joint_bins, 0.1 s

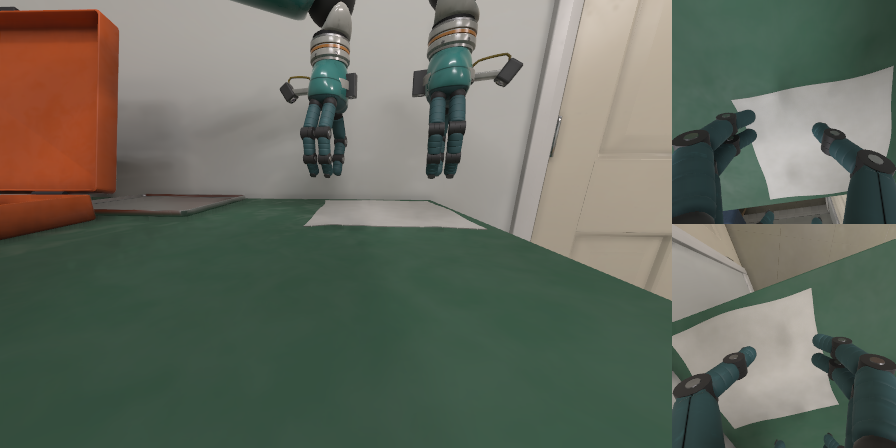R joints 120 43 -74 75 100 -98 -113, 567 -64 983, -1 -1 -100, -99 14 1, 59, tips 0 -39 146, 12 38 146, -12 38 147. L joints 127 51 -89 79 -70 89 46, 567 107 983, -1 1 -100, 99 -13 -1, 60, tips 0 39 146, 12 -38 146, -12 -37 147. Torso joints 404. Base. Head 12 14. Camera 190 19 982, 95 19 -25, 20 -98 0

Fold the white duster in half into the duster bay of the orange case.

127 125 128 118 126 128 111 121 128 128 128 128 128 128 128 128 128 128 126 127 125 127 126 137 122 128 128 128 128 128 128 128 128 128 128 128 128 128 128 128
